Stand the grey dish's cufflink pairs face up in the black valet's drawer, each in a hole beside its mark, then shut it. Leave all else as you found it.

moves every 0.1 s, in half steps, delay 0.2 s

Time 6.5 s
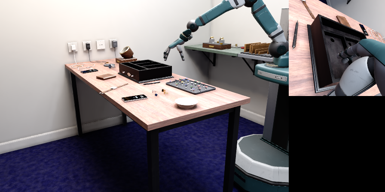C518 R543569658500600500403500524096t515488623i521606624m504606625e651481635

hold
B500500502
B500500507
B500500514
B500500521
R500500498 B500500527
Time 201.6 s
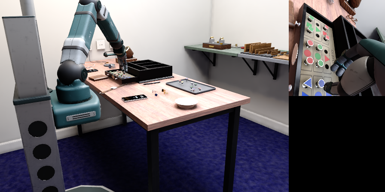C518 R462585649514599505511493599025t515527625i521567625m505566626e435485547

R561500408496518501500
R573500417496520501500
R585500427496520501500
R596500439496522501500
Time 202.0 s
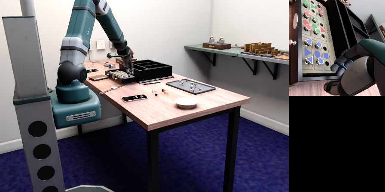C518 R472585629514599502522495597025t515527625i521567625m505566626e437478535

R602500448496522501500
R607500453498522500500
R607500455498522500500
R607500455498522500500
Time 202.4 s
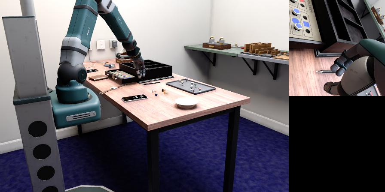C518 R491585615513599498537497593025t515527625i521567625m505566626e442476530

R607500455498522500500
R605500454498522500500
R605500454498520500500
R605500454498520500500
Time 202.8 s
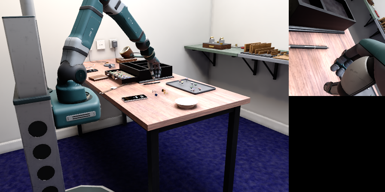C518 R512585606511599494552499585025t515527625i521567625m505566626e450478529

R605500456498520500500
R605500454498518500500
R603500454498518500500
R599504457498516500500
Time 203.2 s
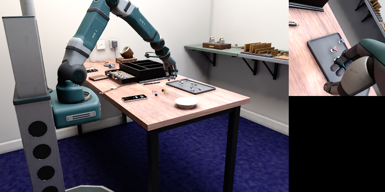C518 R534585597509599492564501577025t515527625i521567625m505566626e459482529

R590510461498514500500
R559522471500510500500
R529530484
R511522494
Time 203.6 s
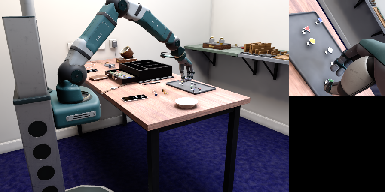C518 R555586588506599489573503568025t515527625i521567625m505566626e469489529

R504510497500500500500
hold
hold
hold
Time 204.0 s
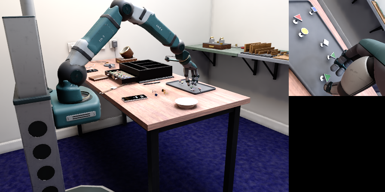C518 R559590586506599489574503567025t515527625i521567625m505566626e472492529

R503510504
R505522505
R503526504
R500520502
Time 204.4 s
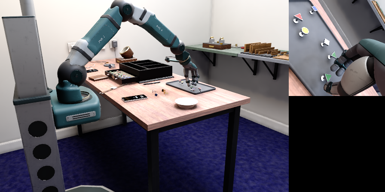C518 R559592586506599489574503567025t515527625i521567625m505566626e473492529

hold
R500504500
hold
Rt500506500i500495500m500495500
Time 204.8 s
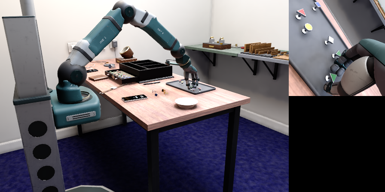C518 R559596587506599489574503567025t515527625i521567625m505566626e474494530

hold
Ri500495500m500494500
Rt500505500i500495500m500494500
Rt500505500i500495500m500494500
Rt500505500i500495500m500494500
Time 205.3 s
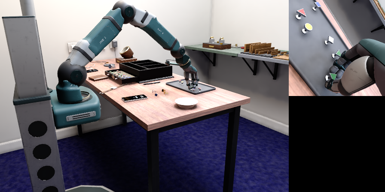C518 R559596587506599489574503567014t515533625i521561625m505561626e474494530

Rt500505500i500494500m500494500
Rt500502499i500498499m500499499
Rt500504499i500498499
hold
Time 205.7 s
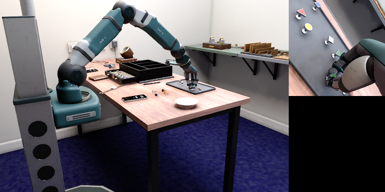C518 R559596587506599489574503567005t515536625i522557626m505554626e474494530

hold
Rt501503499m500499500
hold
hold
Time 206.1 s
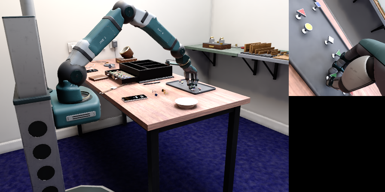C518 R559596587506599489574503567005t515537625i522558626m505556625e474494530

R500472500t501506498i499495498m500498499
R496444501t501507498
R477434509500496500500t501507498i499494498m500497499
R453442520500492500500
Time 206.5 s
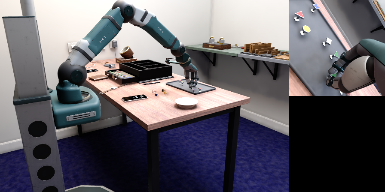C518 R559592587506599489574503567004t515537624i521557625m504555625e474493530

R426464530500488500500
R410486537500484500500
R402498541500482500500
R401502543500482502500
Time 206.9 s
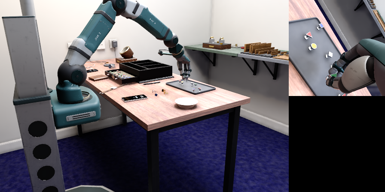C518 R547582591507599490570502572004t515537624i521557625m504554625e465486528

R399500543500482502500
R399500543500482502500
R399500543500480500500
R397500544500480500500
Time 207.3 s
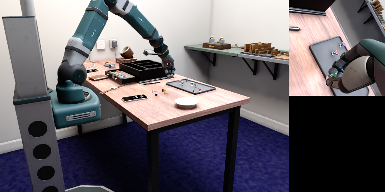C518 R527582600509599491560502580004t515537624i521557625m504554625e456481528

R397500544500480502500
R397500544498480502500
R399500543500478500500
R397500544500478500500
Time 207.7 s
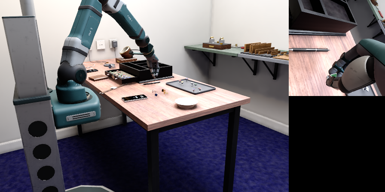C518 R505582609510599492547503588004t515537624i521557625m504554625e447477529

R400498547500478500500
R401500553500478502500
R407500562500478502500
R417500570500480502500
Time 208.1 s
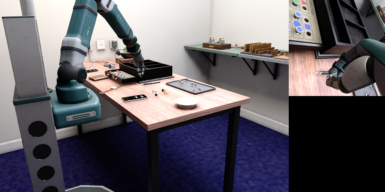C518 R485582618511599494531503595004t515537624i521557625m504554625e440476530

R427500583500482500500
R435502589500482500500
R440500594500484500500
R444500593500486500500
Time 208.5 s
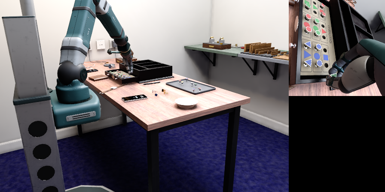C518 R468582634512599495517503598004t515537624i521557625m504554625e437479537

R444500593502488500500
R446500593502488500500
R446500593502488500500
R446500593502488500500
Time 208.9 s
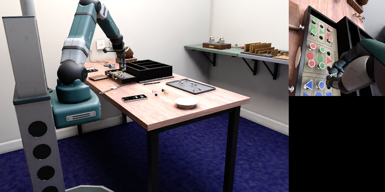C518 R457582655512599496506503600004t515537624i521557625m504554625e435487550

R449504588502490500500
R455512577502492500500
R471526547
R488532519502498500500
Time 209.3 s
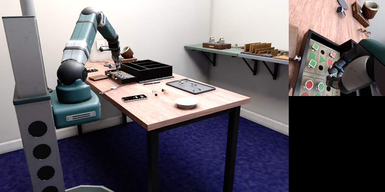C518 R446583674512599497498503600004t515537624i521557625m504554625e432499563

R496522503
hold
Rt500507498m500499500
hold
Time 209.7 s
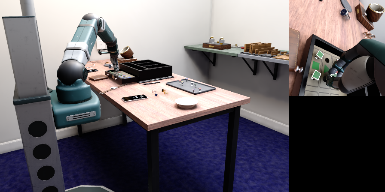C518 R444588678513599498496503600004t515537624i521557625m504554625e431506568

hold
R500504498
R497508496
R498510498
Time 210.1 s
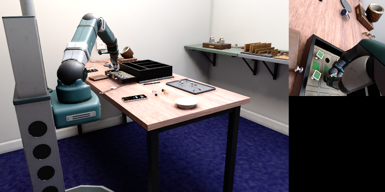C518 R444588678513599498496503600004t514537624i521557625m504555626e431506568

R500508500
hold
hold
hold
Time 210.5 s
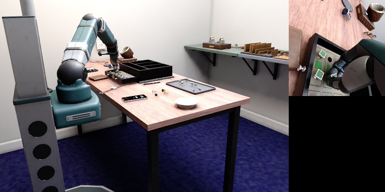C518 R443590678512599498496503600004t514537624i521557625m504555626e431506568

R500508500
R500512500t501505499i500496499m500498499
R500510498t500502500i500499500m500499500
R500504498t500499500i500502500m500501500
Rt500497500i500504500m500504500
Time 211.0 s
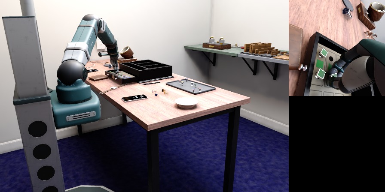C518 R443591678512599498496502600004t514537624i521556625m504555626e431507568

Rt500496500i500505500m500505500
hold
Ri500505501
Ri500506501
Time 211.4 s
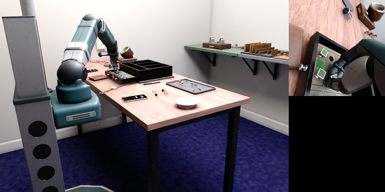C518 R443591678512599498496502600009t514534625i521557625m504558626e431507568

hold
Ri500507502
R502498500t501496499i500511501m500507499
R504476497t501495499i500513501
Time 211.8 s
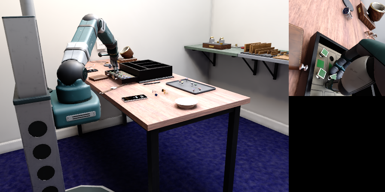C518 R443591678512599498496502600013t514532625i521560624m504560626e431507568

R508456488500502500500i500511501
R525462454500504500500i501500500
R543484422500508500500i500495499
R554496405500510500500i500494499
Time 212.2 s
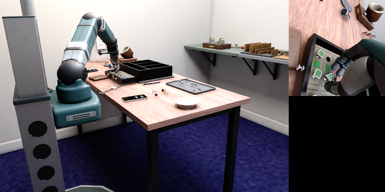C518 R444587677512599498497502600026t515528624i521572626m504566625e431504566

R555500403500512500500i500497500
R557500402500512498500
R557500402500512498500
R557500402500512498500
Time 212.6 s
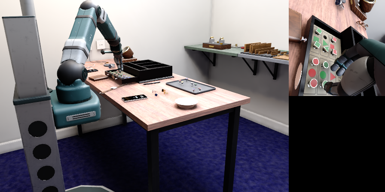C518 R454585658513599498504502600025t515527624i521567625m504567625e434490554

R559500402500514498500
R564500407500516500500
R572500414500518500500
R585500425500520498500
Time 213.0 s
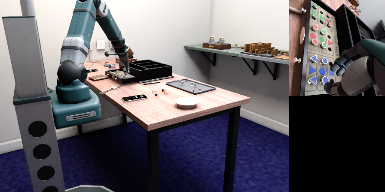C518 R466585637514599498513501599024t515527624i521567625m504567625e436481541

R595500437500520498500
R604500452500520498500
R611500465500522498500
R612502471500520498500
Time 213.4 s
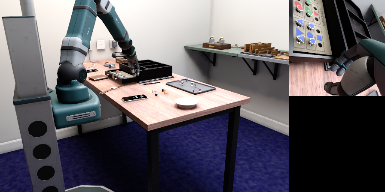C518 R482585621514599496527500596024t515527624i521567625m504567625e440477533

R612502471500520498500
R612500471502520498500
R612500471502518498500
R612500469500518498500
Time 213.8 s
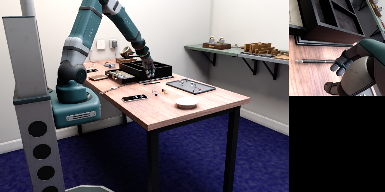C518 R505585615514599494542500591024t515527624i521567625m504567625e448479533

R612500469500516498500
R612500471501516496500
R612500471501516496500
R610500469502516498500
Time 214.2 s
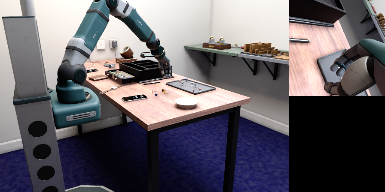C518 R528585608514599492554499584024t515527624i521567625m504567625e457484533

R608500471500514498500
R605504472500512498500
R597510474502512498500
R565522480502508498500
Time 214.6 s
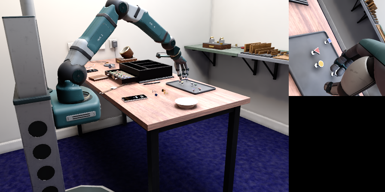C518 R552585603514599491563498578024t515527624i521567625m504567625e468491534

R531530490
R509522496
R504510497
hold
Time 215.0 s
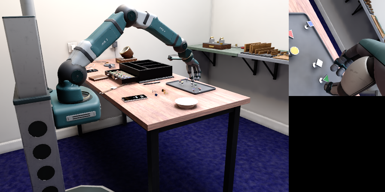C518 R566589599514598490568497574024t515527624i521567625m504567625e476499535

hold
hold
R503510504
R504522507
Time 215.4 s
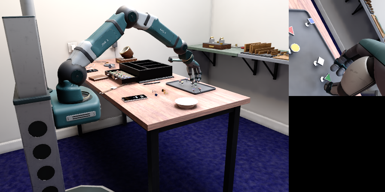C518 R566591598515598490568497574024t515527624i521567625m504567625e477499535

R503524505
R502518502
R500510500
hold
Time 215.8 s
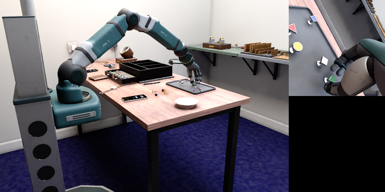C518 R567595599515598490568497574024t515527624i521567625m504567625e478502536

hold
Rt500503500i500495500m500495500
hold
Ri500494500m500495500
Rt500503501i500494500m500495500
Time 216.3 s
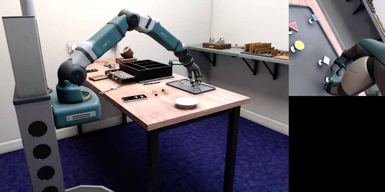C518 R567596599515598490568497574023t515528624i521566626m504566625e478502536

Ri500494500m500495500
Rt500504500i500494500m500495500
Rt500506500i500494500m500495500
Rt500506500i500494500m500495500
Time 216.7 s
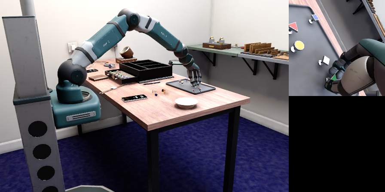C518 R567595599515598490568497574012t515531625i521558626m504559625e478502536

Rt500501500i500497500m500499500
Rt500502499i499498499
Rt500503498i499498498
Ri500501499m500499499
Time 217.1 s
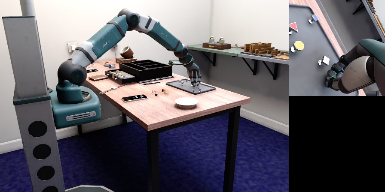C518 R567595599515598490568497574005t515534625i522553627m504556626e478502536

Ri500502500
hold
hold
R500472498t501505499i500502500
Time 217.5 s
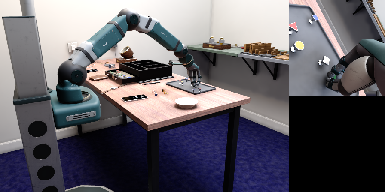C518 R567595599515598490568497574005t515534624i521550625m504556625e478502536

R496444501t501506499i500502500
R475432505500498500500i500502500
R449442513500494500500i500502499m500498499
R422464518502490500500
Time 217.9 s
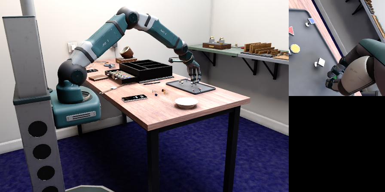C518 R567590599515598490568497574004t515534624i521550626m504556625e477500535

R402486522502488500500
R393498526500488502500t501504499i500498499m501499499
R393500526500488502500t500505499i500495499m501497499
R393502526500486502500
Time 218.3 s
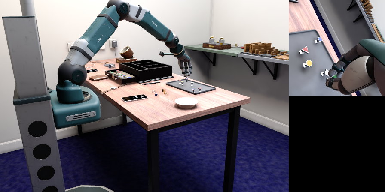C518 R551582603516598492563496578004t515535624i521553625m504556625e467490533

R393500526502486502500t500506498
R391500527502486502500t501507498
R391500527500484502500
R391500527500482502500
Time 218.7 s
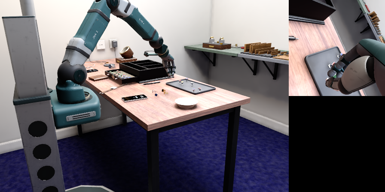C518 R529582609516599495554495584004t515535625i521552625m504556625e456483532

R392500529500482502500
R392500529500482502500
R392500529502482502500
R392500531503482504500
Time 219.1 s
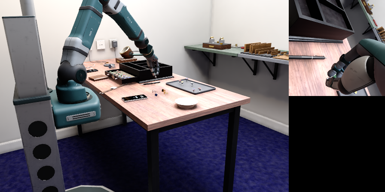C518 R506582614516599498543495590004t515536624i521552625m504556626e447478531

R395498536501482504500
R402500549500480502500
R407500562502480502500
R418500576502482502500
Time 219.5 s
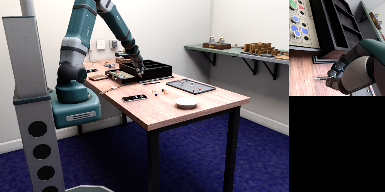C518 R484582620515599501531494595004t515536624i521552625m504556626e439476530

R430500586500484502500
R439500592500486502500
R442500596502488502500
R442500596502488502500
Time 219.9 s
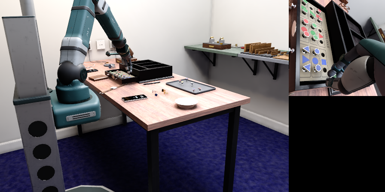C518 R467582636514599504517494598004t515536624i521552625m504556626e436479538

R442500596502490502500
R444500595502490502500
R444500595502490502500
R444498595502492502500
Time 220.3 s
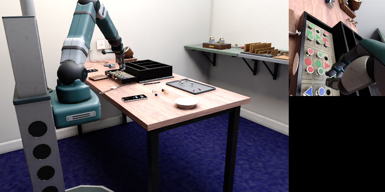C518 R456582656512599506509493599004t515536624i521552625m504556626e434487550

R446500593502492502500
R449504588502492502500
R455512579502494502500
R471524549502496502500
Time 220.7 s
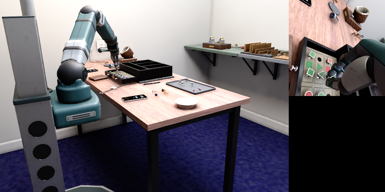C518 R444582677510599507502493600004t515536624i521552625m504556626e431499563

R488532519
R496522503t500505499
R500510500i499497499
hold
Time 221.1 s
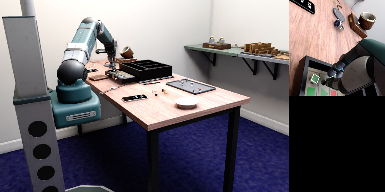C518 R438586688509599508499493600004t515536624i521552625m504556626e429511571

hold
Ri500497499
hold
hold
